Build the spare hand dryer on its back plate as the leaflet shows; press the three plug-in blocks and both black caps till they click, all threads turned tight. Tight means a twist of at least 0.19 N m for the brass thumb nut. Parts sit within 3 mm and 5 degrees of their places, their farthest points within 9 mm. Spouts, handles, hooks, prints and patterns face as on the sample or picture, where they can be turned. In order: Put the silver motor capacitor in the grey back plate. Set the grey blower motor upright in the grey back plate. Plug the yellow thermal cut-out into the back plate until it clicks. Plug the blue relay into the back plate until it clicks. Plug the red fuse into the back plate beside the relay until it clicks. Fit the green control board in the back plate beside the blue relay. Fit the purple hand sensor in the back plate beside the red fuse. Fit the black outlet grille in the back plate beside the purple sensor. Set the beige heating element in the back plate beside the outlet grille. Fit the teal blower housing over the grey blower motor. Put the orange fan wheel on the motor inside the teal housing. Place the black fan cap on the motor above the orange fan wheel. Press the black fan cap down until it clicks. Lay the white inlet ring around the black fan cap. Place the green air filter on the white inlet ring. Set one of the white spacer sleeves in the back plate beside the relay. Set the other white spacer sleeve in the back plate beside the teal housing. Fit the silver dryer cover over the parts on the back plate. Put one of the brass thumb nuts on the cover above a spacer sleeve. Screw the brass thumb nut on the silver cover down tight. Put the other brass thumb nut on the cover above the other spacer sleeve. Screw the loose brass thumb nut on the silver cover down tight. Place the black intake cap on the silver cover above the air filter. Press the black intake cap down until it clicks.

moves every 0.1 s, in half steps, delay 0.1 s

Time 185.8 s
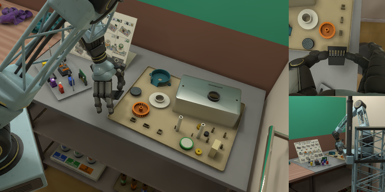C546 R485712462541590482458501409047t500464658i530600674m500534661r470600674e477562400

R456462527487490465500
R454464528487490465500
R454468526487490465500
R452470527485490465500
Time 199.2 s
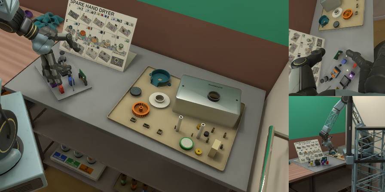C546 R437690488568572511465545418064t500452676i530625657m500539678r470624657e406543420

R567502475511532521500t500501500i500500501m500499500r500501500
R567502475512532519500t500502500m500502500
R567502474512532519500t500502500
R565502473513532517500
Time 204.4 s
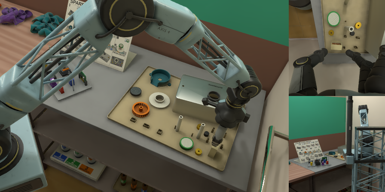C546 R587708409500600502550498586057t500459676i530624657m500539678r470625657e491572395

R502536501501502498500
R497514501
hold
hold
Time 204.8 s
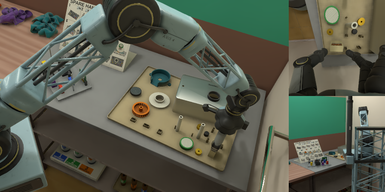C546 R588715409501600502552498585057t500459676i530624657m500539678r470625657e495577395

R500518500
R500536500
R498544499500498500500
R499536502
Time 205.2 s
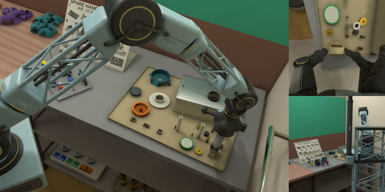C546 R588719409501600502552498585057t500459676i530624657m500539678r470625657e496579395

R498522499
hold
hold
hold
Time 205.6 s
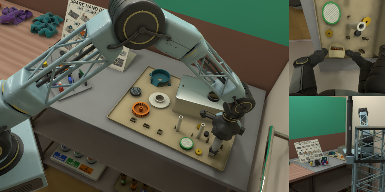C546 R588723409501600502551498586057t500459676i530624657m500539678r470625657e498581396

hold
Rt500502500m500498500
Rt500505500m500495500
hold
Rt500505500m500495500
Rt500505500m500495500
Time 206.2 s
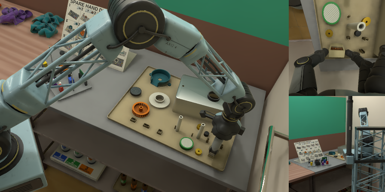C546 R588723409501600502551497586050t500462676i530624657m500535678r470625657e498581396

Rt500505500m500495500
Rt500501500m500499500
Rt500504499i500498502m500493498r500498502
Rt500508497i500494505m500487496r500494505
Rt500511497i500493506m500483495r500491508
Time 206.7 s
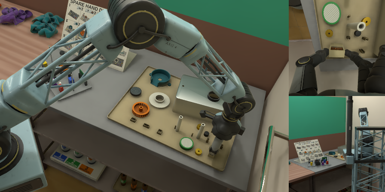C546 R588723409501600502551497586044t500465676i530624658m500532678r470624657e498581396

Ri500492506m500484496r500492507
Rt500511498i500492506m500483496r500492506
Ri500492506m500484496r500492506
Ri500492505r500493505
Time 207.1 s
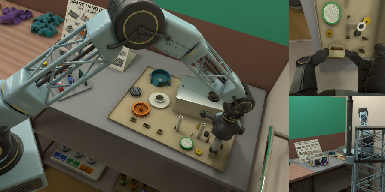C546 R588723409501600502551498586043t500466676i530614665m500531678r470613667e498581396

Rt500511497i500492505
R500496500i500492505
R500480500i500492505
R500462500i500492505
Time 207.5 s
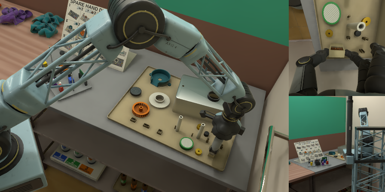C546 R588723409501600502551498586042t500466676i530605671m500532678r470606671e498581396

R498444499i500493504
R495434502500502500500
R486416508500504500500e459456506
R476402514500508500500
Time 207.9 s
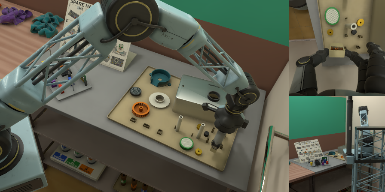C546 R587711409501600502552497585042t500466676i530597676m500532678r470606671e494575395

R456402527499514502500
R439414533499520502500
R421438546499524502500
R409456552499526502500
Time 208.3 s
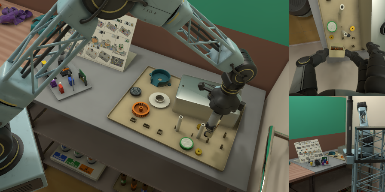C546 R577693414502600502561497579042t500466676i530597676m500532678r470606671e481564397

R401476555499530502500
R401488555499530502500
R398496556499530502500
R400500557499530502500
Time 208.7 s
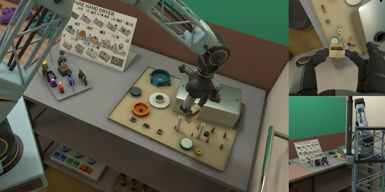C546 R557688425502600502576498565042t500466676i530597676m500532678r470606671e466554401

R398500556499532502500
R398500556499532502500
R398500556499530502500e432478524
R400500557499530502500e434480523
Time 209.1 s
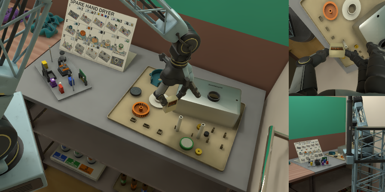C546 R536688437502600501589498546042t500466676i530597676m500532678r470606671e452547405

R398498558499530502500e437480515
R398498556499532502500
R399498555499532502500
R398500556499530502500
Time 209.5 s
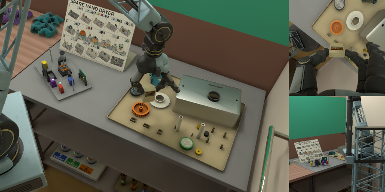C546 R516688448502600500597498525042t500466676i530597676m500532678r470606671e438543408

R398500556500530500500
R398500556500530500500
R398500556499532502500
R400500557499532502500
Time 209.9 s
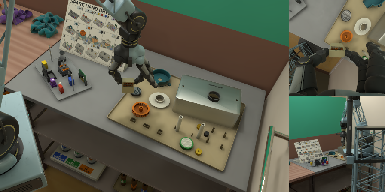C546 R495688459502600499600498503042t500466676i530597676m500532678r470606671e427541409

R398500556499530502500
R398498556500530500500
R398498556500530500500
R398500556500532500500
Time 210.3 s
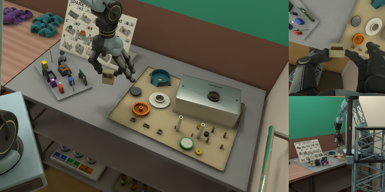C546 R474688471502600498598498481042t500466676i530597676m500532678r470606671e417539410

R398500556500532500500
R398500556500532500500
R398498556501530503500e451506516
R398500556501530503500e451508518
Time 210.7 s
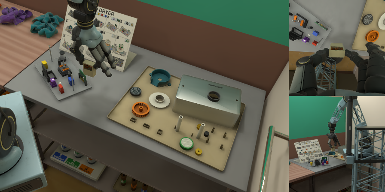C546 R453688482502600497591497459042t500466676i530597676m500532678r470606671e408539412

R398500556500530500500e453508519
R399500555500532500500
R401502555500530500500
R401506555500530500500
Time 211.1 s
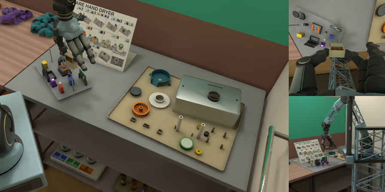C546 R432688493502600497580497440042t500466676i530597676m500532678r470606671e398541416

R403518554500528500500
R409532550500528500500
R423552542500524500500
R436566536500520500500
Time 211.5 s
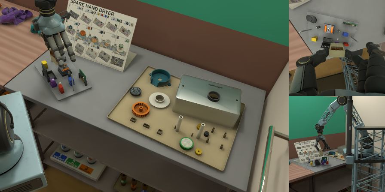C546 R413693504502600496566495425042t500466676i530597676m500532678r470606671e388546423

R452580525502514501500
R470586519502510501500
R486580508
R495564502
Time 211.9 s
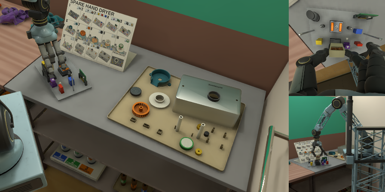C546 R404710509502600495559495419042t500466676i530597676m500532678r470606671e380554435

R498534499502500501500
R500510500
hold
hold
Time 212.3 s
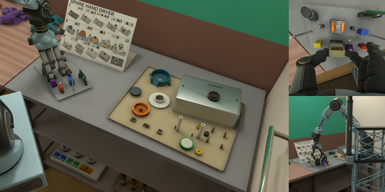C546 R403716509502600496559496419042t500466676i530597676m500532678r470606671e380558441

R501506498503500499500
R499510497505502498500
R499512497
R498510499
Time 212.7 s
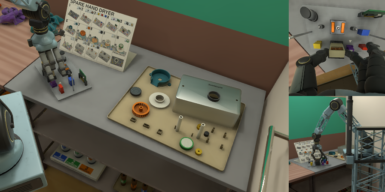C546 R403718509503600498558497419042t500466676i530597676m500532678r470606671e380559441

R500510500
R500510500
R501506498
hold
